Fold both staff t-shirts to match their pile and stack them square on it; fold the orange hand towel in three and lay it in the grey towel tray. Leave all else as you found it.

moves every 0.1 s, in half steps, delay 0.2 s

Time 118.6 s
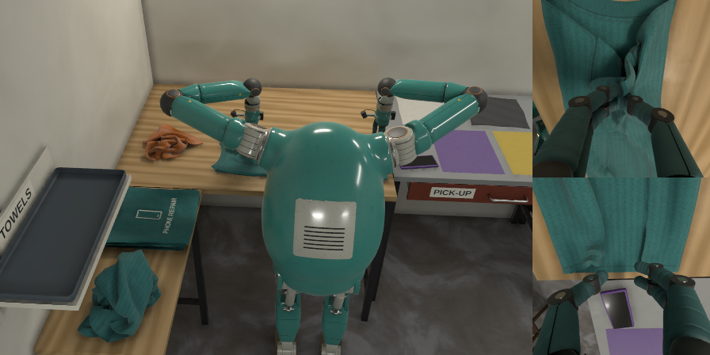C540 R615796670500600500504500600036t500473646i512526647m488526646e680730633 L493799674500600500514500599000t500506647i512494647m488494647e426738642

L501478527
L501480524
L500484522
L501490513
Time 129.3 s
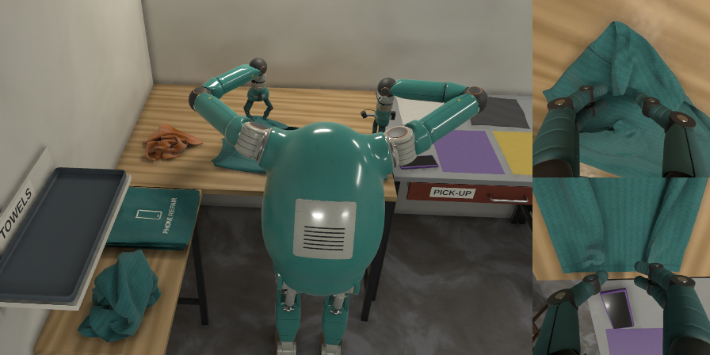C540 R615796670500600500504500600036t500473646i512526647m488526646e680730633 L498804719500600500599500517036t500527645i512474647m488474647e446751666

L501524498500506500500
L501526498500504500500
L500524500500504500500
L500522500500504500500
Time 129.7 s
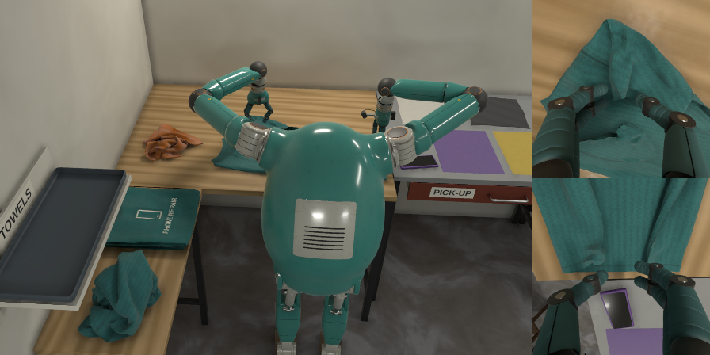C540 R615796670500600500504500600036t500473646i512526647m488526646e680730633 L498808719500600500599500511036t500527645i512474647m488474647e446753666

L500520500500504500500
L500512500
hold
hold
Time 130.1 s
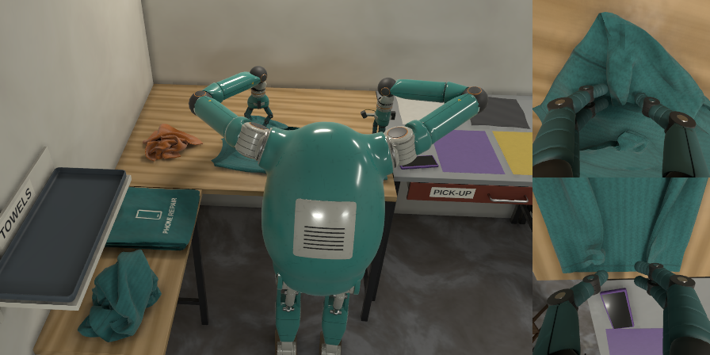C540 R615796670500600500504500600036t500473646i512526647m488526646e680730633 L498813719500600500600500509036t500527645i512474647m488474647e446755666

Lt500496500i500504500m500504500
Lt500495500i500505500m500505500
Lt500495500i500505500m500505500
Lt500495500i500505500m500505500
Lt500495500i500505500m500505500
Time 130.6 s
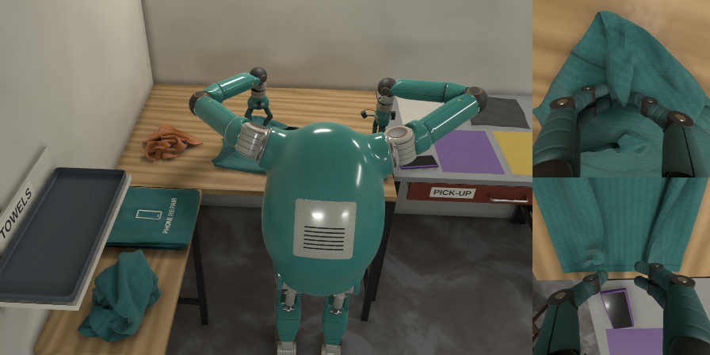C540 R615796670500600500504500600036t500473646i512526647m488526646e680730633 L498813719500600500600500509027t500523645i512478647m488479647e446755666

Lt500495500i500505500m500505500
Lt500495500i500505500m500505500
Lt500495500i500505500m500505500
Lt500495500i500505500m500505500
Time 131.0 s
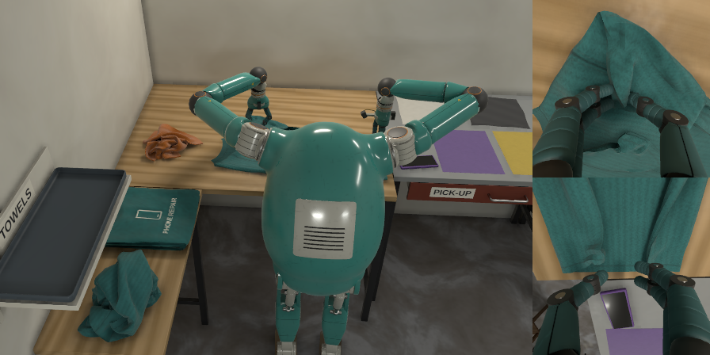C540 R615796670500600500504500600036t500473646i512526647m488526646e680730633 L498813719500600500600500509016t500517645i512484647m488484647e446755666

Lt500495500i500505500m500505500
Lt500495500i500505500m500505500
Lt500495500i500505500m500505500
Lt500495500i500505500m500505500
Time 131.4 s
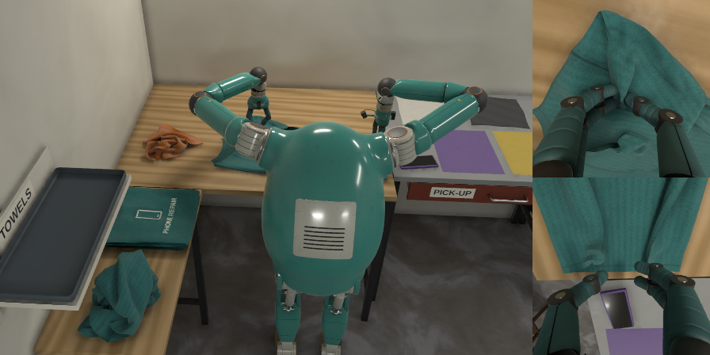C540 R615796670500600500504500600036t500473646i512526647m488526646e680730633 L498813719500600500600500509004t500511645i512489647m488490647e446755666

Lt500495500i500505500m500505500
Lt500495500i500506500m500506500
Lt500494500i500506500m500506500
Lt500494499i500507499m500507499
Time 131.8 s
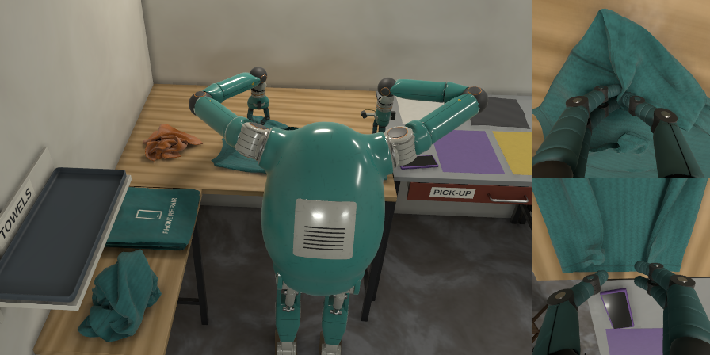C540 R615796670500600500504500600036t500473646i512526647m488526646e680730633 L498813719500600500600500509000t500508646i512492648m488493647e446755666

Lt500492497i500507497m500507497
Lt500481490i500516492m500516492
Lt500473484i500522488m500522488
Lt500471482i500523487m500524487
Lt500472483
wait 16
L499490497
L499480494
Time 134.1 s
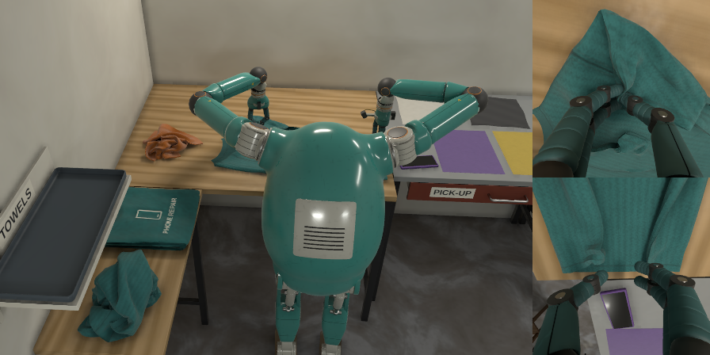C540 R615796670500600500504500600036t500473646i512526647m488526646e680730633 L498813719500600500600500509000t500506646i512495648m488495648e446755666

L497474493
L497474491
L497474486
L499472483
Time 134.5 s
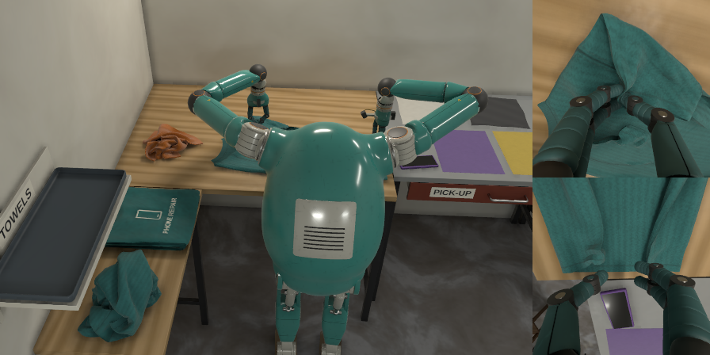C540 R615796670500600500504500600036t500473646i512526647m488526646e680730633 L497808718500600500600500509000t500506646i512495648m488495648e444752665

L499474480
L499476476
L497478472
L497480472
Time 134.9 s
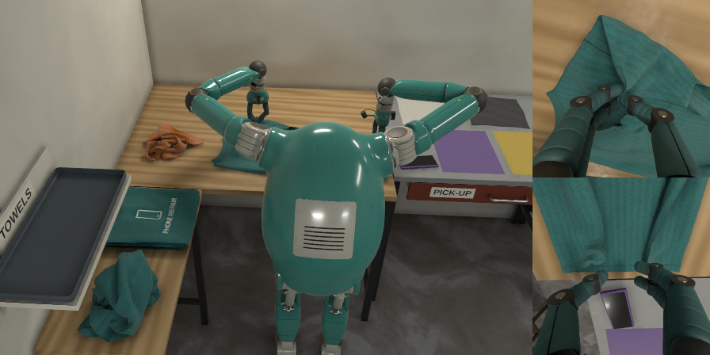C540 R615796670500600500504500600036t500473646i512526647m488526646e680730633 L497802713500600500600500509000t500506646i512495648m488495648e442750663

L498486474
L498490477
L500494486
hold
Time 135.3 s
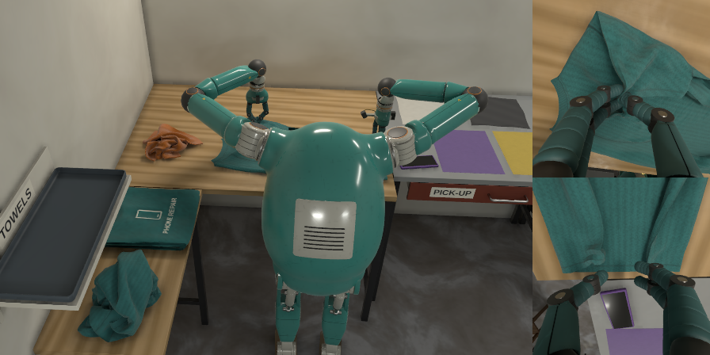C540 R615796670500600500504500600036t500473646i512526647m488526646e680730633 L496799707500600500600500509000t500506646i512495648m488495648e439748660

hold
hold
hold
L499494490
L497488479
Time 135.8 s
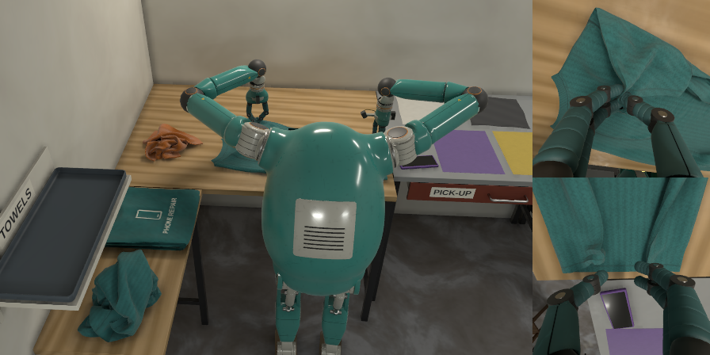C540 R615796670500600500504500600036t500473646i512526647m488526646e680730633 L497799707500600500600500509000t500506646i512495648m488495648e439747660

L496484473
L497484472
L498484470
L496488466
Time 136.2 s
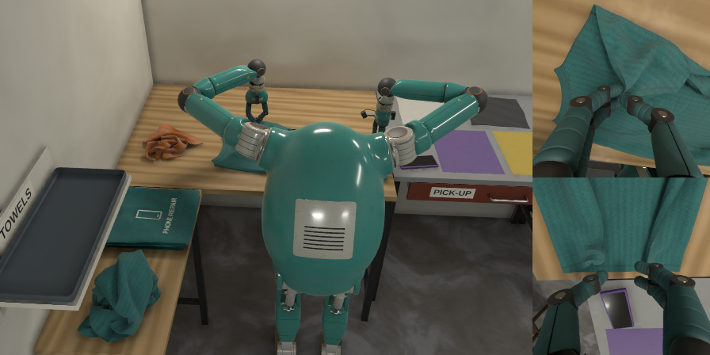C540 R615796670500600500504500600036t500473646i512526647m488526646e680730633 L496796702500600500600500509000t500506646i512495648m488495648e437745657

L495492463
L496496462
L496502459500504500500
L495508456
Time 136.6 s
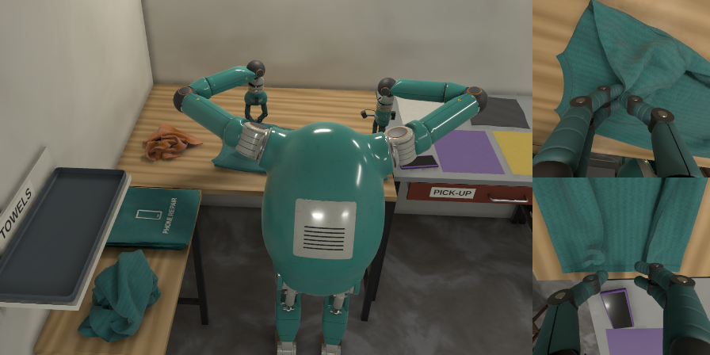C540 R615796670500600500504500600036t500473646i512526647m488526646e680730633 L495794694500600500600500509000t500506646i512495648m488495648e433743653

L496512455498506499500
L495514456498506499500e482484473
L494516458499506502500e484484477
L496518459500506500500e485492478
